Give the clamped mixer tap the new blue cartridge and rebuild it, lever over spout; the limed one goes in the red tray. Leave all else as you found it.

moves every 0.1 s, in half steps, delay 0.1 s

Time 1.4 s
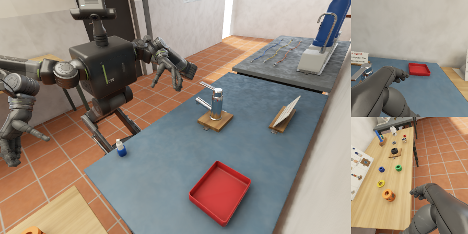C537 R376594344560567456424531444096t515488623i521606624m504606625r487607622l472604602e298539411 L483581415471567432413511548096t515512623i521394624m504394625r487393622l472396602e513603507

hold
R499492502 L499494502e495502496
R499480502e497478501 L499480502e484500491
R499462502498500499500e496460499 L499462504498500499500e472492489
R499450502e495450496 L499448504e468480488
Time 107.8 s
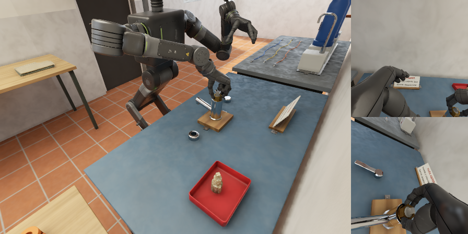C537 R541599420498600500599502517026t515527624i524568625m506568625r490543556l478542551e448526390 L575554474471567432413511548096t515512623i521394624m504394625r487393622l472396602e579593558

R499504497498576499500e509556492
R497504497498588499500e532552497
R497504497497604501500
R497504497497616501500
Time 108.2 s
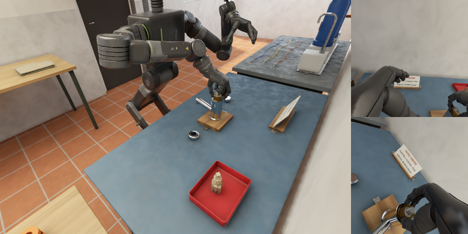C537 R541599420499600500596501471026t515527624i524568625m506568625r490543556l478542551e450535389 L575555474471567432413511548096t515512623i521394624m504394625r487393622l472396602e579593558

R497504497498616499500e606502524
R497504497497618501500e611492533
R497504497497616501500e607488540
R496504499497616503500e602468549
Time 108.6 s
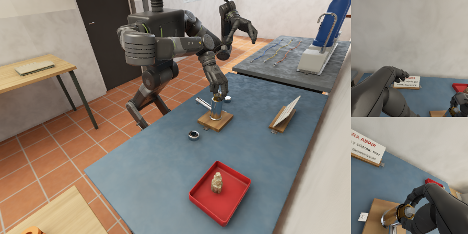C537 R541599420499600500536501407026t516527624i524568625m506568625r490543556l478542551e469536393 L575554474471567432413511548096t515512623i521394624m504394625r487393622l472396602e579593558

R494504498499616502500e593442558 Le500500500
R494504498497616501500e580428565
R494504498497614501500e570440564
R494504498497604501500e554468550
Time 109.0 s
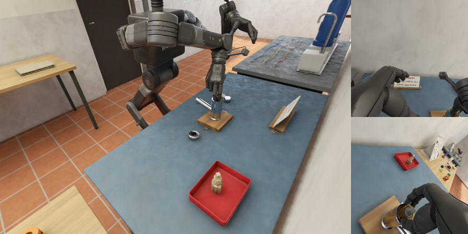C537 R541599419499600500458500409026t516527624i524568625m506568625r490543556l478542551e488526404 L575554474471567432413511548096t515512623i521394624m504394625r487393622l472396602e579593558

R496504501499590502500
R496502501499558502500e519512512
R496504501499528502500
hold
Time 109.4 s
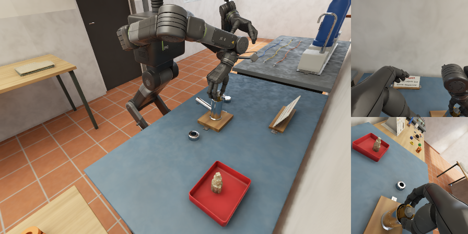C537 R541599419499600500419499441026t515526624i524568625m506568625r490543556l478542551e495523410 L576554474471567432413511548096t515512623i521394624m504394625r487393622l472396602e579593558

hold
R496504501502500501500
hold
hold
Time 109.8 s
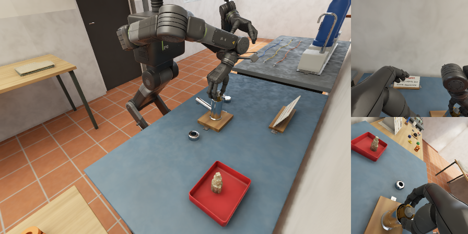C537 R541599419499600500418499443026t515526624i524568625m506568625r490543556l478542551e496523411 L575554474471567432413511548096t515512623i521394624m504394625r487393622l472396602e579593558

R495502503t500515496i499492498m500494498
Rt500503500i500499500m500499500
R494500505t500499500i500501500m500501500
R496498505t500499500i500502500m500502500
Rt500499500i500502500m500502500
Rt500498500i500502500m500503500
R497498501500494500500t499492500i500507500m500507500r500498502l500499502
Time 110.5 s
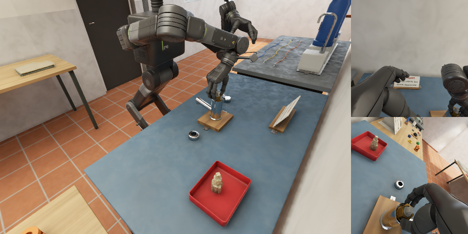C537 R541599420498600500418499443031t516524624i524570625m506570625r490543556l478542551e496523411 L575554474471567432413511548096t515512623i521394624m504394625r487393622l472396602e579593558

R497500501500484500500i500507500m500507500r500499504l500499503
R498500499500458500500r500498507l501498506
R498500499500434500500r500499506l500499504e483474495
R498498499500412500500r500499503l500500503
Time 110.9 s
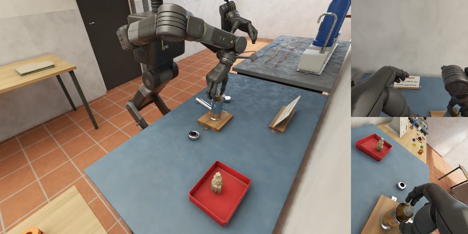C537 R541599420498600500426499433045t515517624i524577625m506577625r490542559l478541554e495522410 L575554474471567432413511548096t515512623i521394624m504394625r487393622l472396602e579593558

R498498499502398501500i499500500r500500502l500500502
R498498499502390501500r500500502e444472470
R497498501503388499500
R497498501503388499500r500500502l500500501e421480463
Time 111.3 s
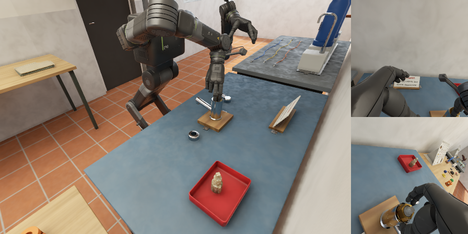C537 R541599420498600500476499403047t515516624i524578625m506577625r490541563l478540557e487516406 L575554474471567432413511548096t515512623i521394624m504394625r487393622l472396602e579593558

R498500499502388501500
R498498499502390501500e406500460
R499498502503388499500l501499501e395524455
R498498499503392499500
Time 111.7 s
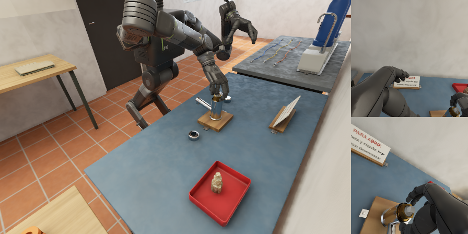C537 R541599420498600500560502420047t515516624i523577625m506578625r490541565l478540559e470514398 L575554474471567432413511548096t515512623i521394624m504394625r487393622l472396602e579593558

R499500497503398499500
R501498498501412498500
R501500498501430498500
R501500498502440501500
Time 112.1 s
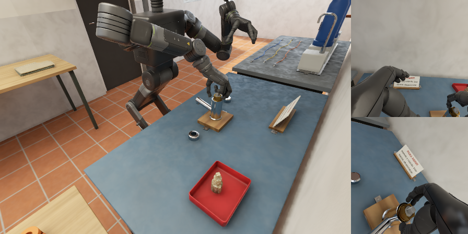C537 R540599420498600499598502479047t515516624i523577625m506578625r490541566l479539559e453517393 L575554474471567432413511548096t515512623i521394624m504394625r487393622l472396602e579593558

R501498496502444501500
R501498498501444498500e487530490
R501500498501442498500e483566480
R498500499500442500500e486582479
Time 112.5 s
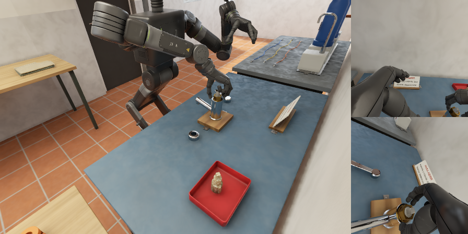C537 R541599420498600500598502520047t515516624i523577625m506578625r490541566l479539559e450518392 L575554474471567432413511548096t515512623i521394624m504394625r487393622l472396602e579593558

R500500500500440500500e498584485
R500498500500426500500e516586490
R500500500502410501500
R499498502502400501500
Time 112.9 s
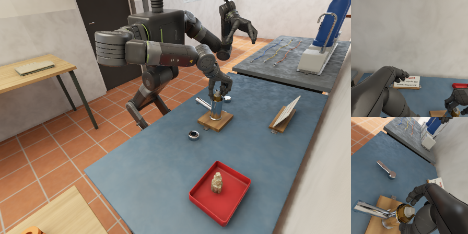C537 R541599420498600499584502554047t515516624i523577625m506578625r490541566l479539559e450535389 L575554474471567432413511548096t515512623i521394624m504394625r487393622l472396602e579593558

R499500502502392501500
R499500502503398499500
R499500502503408499500e581508523
R499500502500440500500
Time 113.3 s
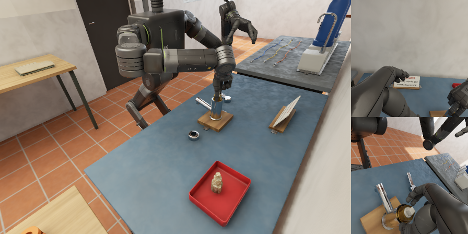C537 R541599420498600500529501596047t515516624i523577625m506578625r490541566l479539559e464544391 L575554474471567432413511548096t515512623i521394624m504394625r487393622l472396602e579593558

R500498500497472501500
R498500499
hold
R497500501500502500500
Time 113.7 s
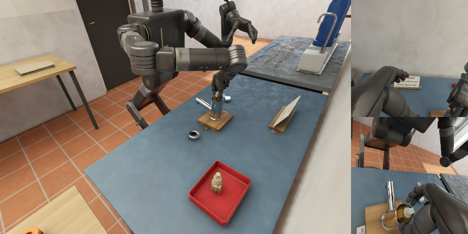C537 R541599420498600500493500600047t515516624i523577625m506578625r490541566l479539559e472543393 L575554474471567432413511548096t515512623i521394624m504394625r487393622l472396602e579593558

Rt500504500i500496500m500497500
Rt500510500i500491500m500491500
R500498500t500512500i500488500m500489500
Rt500508500i500493500m500492500
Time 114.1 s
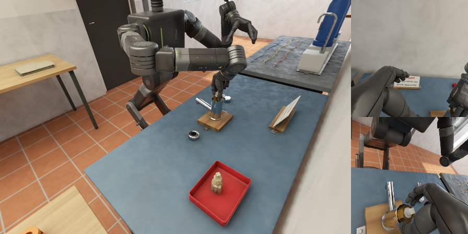C537 R541599420498600500494500600040t515519624i523574625m506574625r490541566l479539559e471543393 L575554474471567432413511548096t515512623i521394624m504394625r487393622l472396602e579593558

R500498500500502500500t501506498i500498499m500499499l500500499
R499500502500508500500t502515496i499495498m500496498r500500497l500500498
R497500501500520500500t502524492i499490497m499492496l501500497
R497498501498546499500m499491497
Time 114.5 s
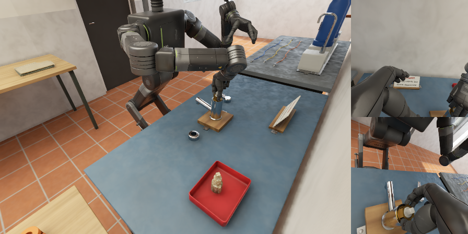C537 R541599420498600500496500600029t515525624i523568625m506569625r490541565l479539559e471543393 L575554474471567432413511548096t515512623i521394624m504394625r487393622l472396602e579593558

R499498502498570499500t503524492i499488497m499489496r500500497l501501497e433492481
R499498502498592499500
R499498502498602499500r500500497l500500498e413474483
R497498501499600497500r500500497l500500498
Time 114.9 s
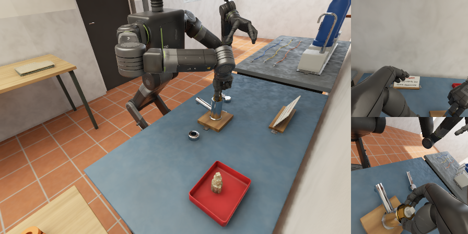C537 R541599420498600499539501592026t514526624i524567625m506568624r490541561l479540555e460542390 L575554474471567432413511548096t515512623i521394624m504394625r487393622l472396602e579593558

R497498501499592497500e447456496
R498498499500584500500r499501497l500501498
R498498499500576500500
R497498501498570499500e494454506
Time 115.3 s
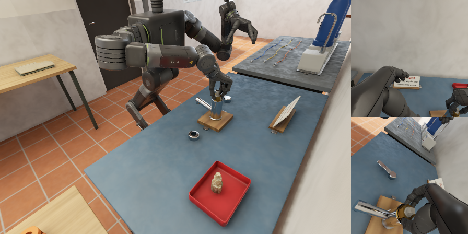C537 R541599420498600500587502549026t514527624i524568625m506568624r490541558l479540553e448535389 L575555474471567432413511548096t515512623i521394624m504394625r487393622l472396602e579593558

R497500501497570501500t504523493r500501499l500501499
R497500501497570501500
R498500499497574501500e520490502
R498500499497578501500m500488496r500501499
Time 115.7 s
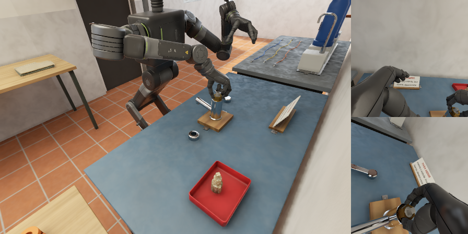C537 R541599420499600500600501502026t513527624i524568625m506569625r490542557l478541552e448528390 L575554474471567432413511548096t515512623i521394624m504394625r487393622l472396602e579593558

R498500499497590501500e555496506
R498500499497602501500
R497500501497612503500e598494520
R497500501497614503500
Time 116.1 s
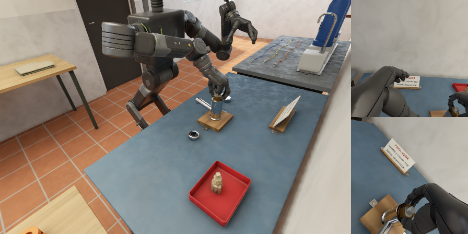C537 R541599420499600501588501453026t514527624i524568625m506569625r490542556l478541551e457528391 L575554474471567432413511548096t515512623i521394624m504394625r487393622l472396602e579593558

R497502501497614503500e608500536
R496502501497614503500
R496502501497612503500e593498546
R496502501497614503500e585474556
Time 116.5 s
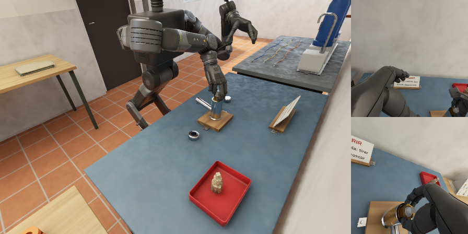C537 R541599420500600501519501402026t515527624i524568625m506569625r490542556l478541551e477528397 L575554474471567432413511548096t515512623i521394624m504394625r487393622l472396602e579593558

R496502501497612503500e576462559
R495502503499610504500e564462558
R496502501499600502500
R497500501499580502500t501522493i498486496e529508522
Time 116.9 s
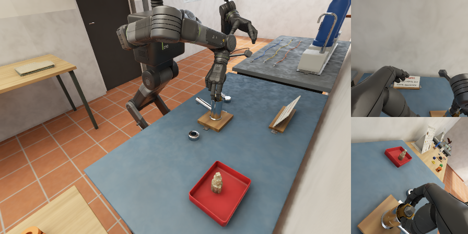C537 R541599420500600500452499412026t516527624i524568625m506569624r490542556l478541551e492522408 L575554474471567432413511548096t515512623i521394624m504394625r487393622l472396602e579593558

R497500501499546502500
hold
hold
Rt501521493i498487496
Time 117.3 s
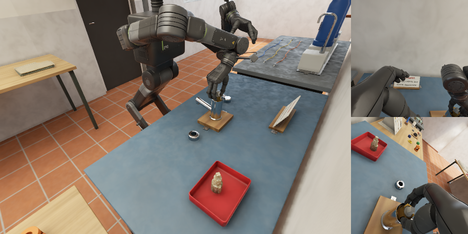C537 R541599419499600499417499444026t516527624i524568625m506568625r490542556l478541551e496523411 L575554474471567432413511548096t515512623i521394624m504394625r487393622l472396602e579593558

Rt500510498i499494499m500495499
R495502503502500501500t500499500i500501500m500500501
Rm500501500
Rt500499500i500502500m500502500
R500498500499492502500t500499500i500502500m500502499e505494506
R500498500499482502500t500498500i500503500m500504500e499488504
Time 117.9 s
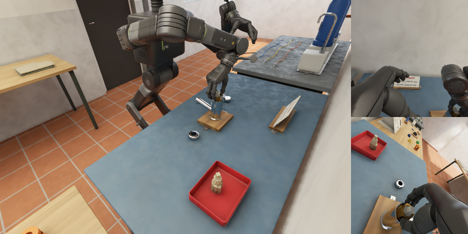C537 R541599420499600500417499444030t516524624i524570625m506570625r490542556l478541551e496523410 L575554474471567432413511548096t515512623i521394624m504394625r487393622l472396602e579593558

R498498499500458500500t499491500i500507500m500508500r500498503l500499503
R496500499500434500500t499492500m500506500r500498506
R498496499503410499500m500504500r500498506l501497504
R497498501502396501500r500500503l501499504e458470479
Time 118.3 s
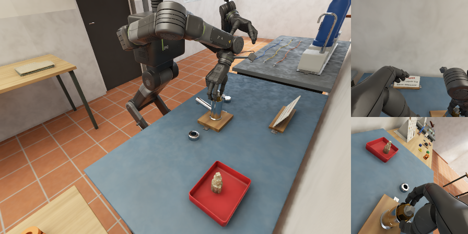C537 R541599420498600500435499424043t516518624i524576625m506577625r490541559l478541553e494520410 L576554474471567432413511548096t515512623i521394624m504394625r487393622l472396602e579593558

R498498499502388501500r500500502l501499504
R500498500500388500500r500500502e436468470
R498498499503388499500l500500502
R499498502503386499500r500500502l500500502
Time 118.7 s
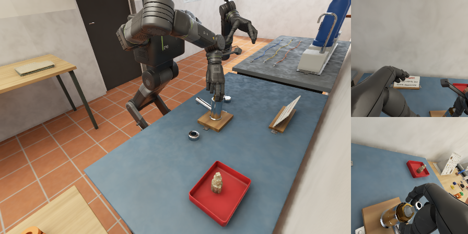C537 R541599420498600500505500400047t515516624i524577625m506577625r490540563l479539558e484515405 L575554474471567432413511548096t515512623i521394624m504394625r487393622l472396602e579593558

R497498501502388501500r500500502
R498498499502390501500e395524455
R498498499503394499500
R499500497503398499500
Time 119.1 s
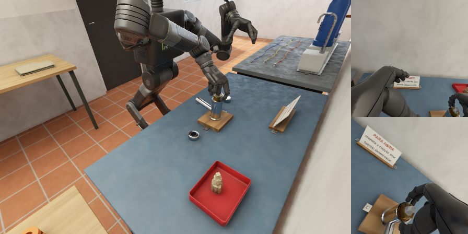C537 R541599420497600500569502427047t515516624i524577625m506577625r490540565l479539560e464515396 L575554474471567432413511548096t515512623i521394624m504394625r487393622l472396602e579593558

R501498498503412499500e446496492
R501498498503432499500
R501498498503444499500
R501500498500446500500
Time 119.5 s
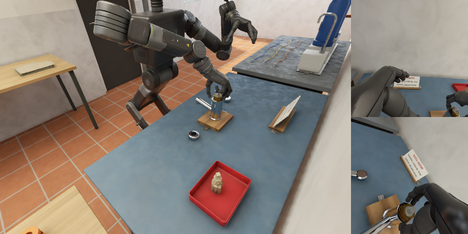C537 R540599420498600500600502491047t515516624i524577625m506577625r490540566l479539560e452516393 L575554474471567432413511548096t515512623i521394624m504394625r487393622l472396602e579593558

R503498497500444500500e488526490
R503498499501444498500e483564480
R498500499502444501500e480582477
R498500499500440500500e493584483 Le500500500
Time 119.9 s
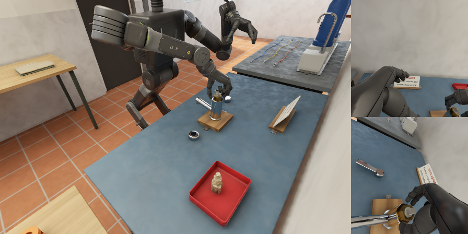C537 R541599420498600500596502529047t515516624i524577625m506577625r490540566l479539560e450521391 L575554474471567432413511548096t515512623i521394624m504394625r487393622l472396602e579593558

R499500502500428500500e512594487
R500498500501412498500
R497502501502400501500
R502496501503392499500
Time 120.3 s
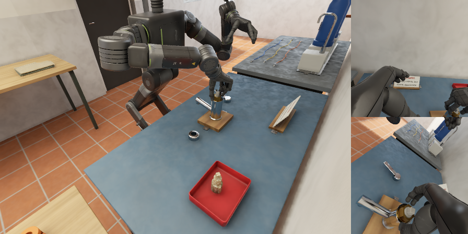C537 R540599420498600499571502571047t515516624i524577625m506577625r490540566l479539560e452538389 L575554474471567432413511548096t515512623i521394624m504394625r487393622l472396602e579593557

R499500502502394501500
R499500502500406500500e583508524
R499500502500432500500
R499498502500466500500
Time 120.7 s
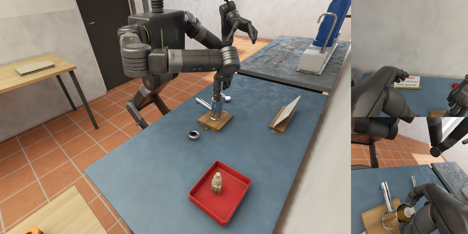C537 R541599420498600500515500599047t515516624i524577625m506577625r490540566l479539560e468544392 L575554474471567432413511548096t515512623i521394624m504394625r487393622l472396602e579593557

hold
hold
hold
Rt500503500i500497500m500498500
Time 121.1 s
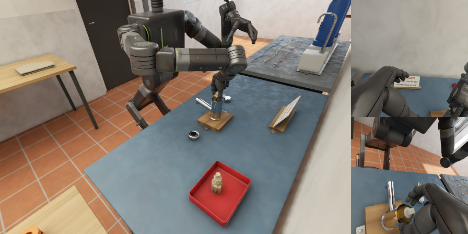C537 R541599420499600500492500600047t515516624i524577625m506577625r490540566l479539560e472543393 L575554474471567432413511548096t515512623i521394624m504394625r487393622l472396602e579593558

Rt500509500i500492500m500492500
Rt500512500i500488500m500489500
R498500499500502500500t500511500i500489500m500489500
R498500499500506500500t500502500i499499500m499500500
R499500502500516500500t501509498i499498499m500499499r500500498l500500498
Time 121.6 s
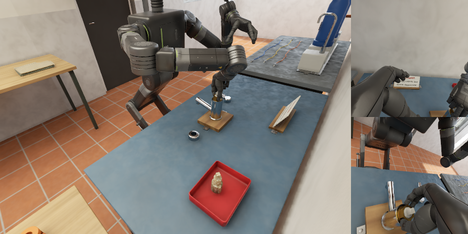C537 R541599420498600500493500600029t515524625i524568626m507568625r490540566l479539560e471543393 L575554474471567432413511548096t515512623i521394624m504394625r487393622l472396602e579593558

R500500500498540499500t502519494i498493497m499494497r500500497
R500500500498566499500t503523492i499490496m500491496l501500497e445492483
R497500501498588499500i499491497r500500497l501501497
R497498501498602499500t503524493i499487497m500488496r500500497e417478483
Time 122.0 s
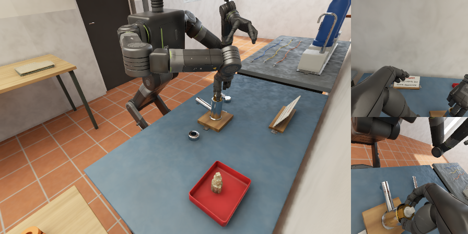C537 R541599419498600499512501599027t515526624i523567625m506569625r490540564l479539558e465543391 L576554474471567432413511548096t515512623i521394624m504394625r487393622l472396602e579593558

R497498501501602498500l501500498
R497498501501594498500t503523493r500500497l500500498e443458495
R497498501498586499500
R497500501498578499500i498488497m499487496r500501497l500500498
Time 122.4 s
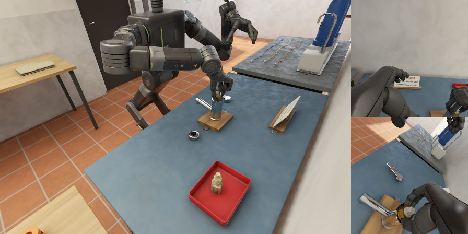C537 R541599420498600500577501564026t514526624i524567625m507569625r490540560l479539555e450538389 L575554474471567432413511548096t515512623i521394624m504394625r487393622l472396602e579593558

R497500501498574499500
R495500503500572500500t505524493l500501498e496484501
R497500503497572501500
R497500501497574501500r499501499
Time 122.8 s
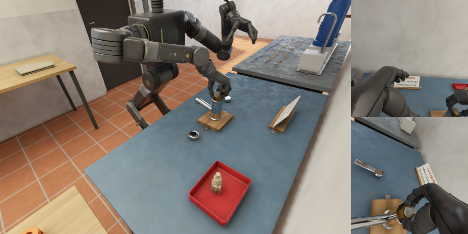C537 R541599420498600500599501516026t513527624i524567625m506569625r491541558l479540553e447531389 L575554474471567432413511548096t515512623i521394624m504394625r487393622l472396602e579593558

R497500501497580501500
R497502501497592501500t506523492i498487496l500501499
R497502501497604501500r500501499
R497502501497610501500e598498520
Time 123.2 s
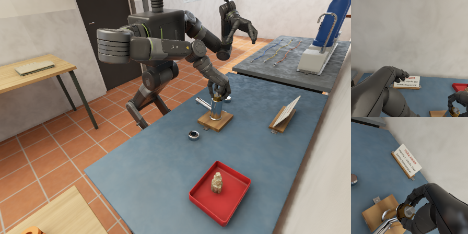C537 R541599420499600501592502461026t514527624i524567625m506569625r490542557l478541552e452531389 L575554474471567432413511548096t515512623i521394624m504394625r487393622l472396602e579593558

R497502503497612501500
R497502501497614503500e610502536
R497502503497614503500e603500540
R497502503497612503500e599474552
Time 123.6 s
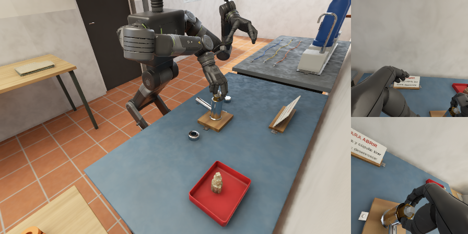C537 R541599420500600501547501412026t516527624i524568625m506569625r490542556l478542551e472532394 L575554474471567432413511548096t515512623i521394624m504394625r487393622l472396602e579593558

R497502503497614503500e590448561 Le501502496
R497502501499614504500t501522493r500501500e580446565
R497502501499610504500e562458557
R497502501499600502500e549480545
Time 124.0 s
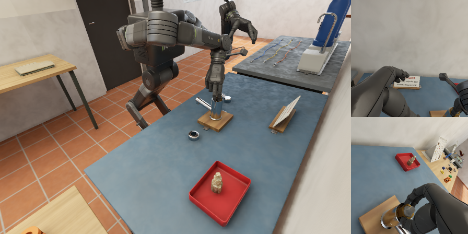C537 R541599420499600500470500405026t517527624i524568625m506568625r490542556l478542551e489524405 L575554474471567432413511548096t515512623i521394624m504394625r487393622l472396602e579593558

R497502501499582502500
R497502501499546502500
hold
hold
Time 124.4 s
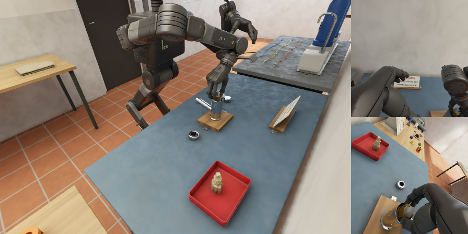C537 R541599420499600500418499443026t516526624i524567625m506568625r490543556l478542551e496522411 L575554474471567432413511548096t515512623i521394624m504394625r487393622l472396602e578593558

Rt501522493i498488497m500489496
R497502501502502501500t500511497i499494498m500494498
Rt500499500i501500500m499500500
Ri500501500m500501500
R497502503499498502500t500499500i500502500m500502500
